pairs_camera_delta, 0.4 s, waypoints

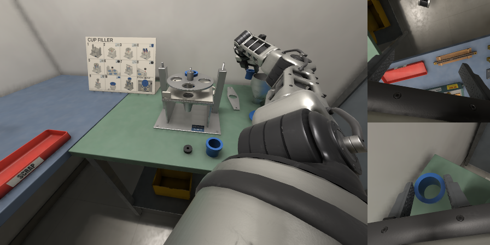R 381 -299 688, 60 24 76, 58 52 -62, 50. L -308 35 -68, 0 77 64, -62 50 -60, 110. Base. Head -51 40. Camera 340, 0 -77 -64

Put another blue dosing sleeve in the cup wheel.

R: position x=-81 y=-5 z=-67 rotation rx=+0.5 ry=-20.5 rz=-17.4 grip=-10 | L: position x=+0 y=+0 z=+0 | base forward=+0 left=+0 turn_left=+0.0
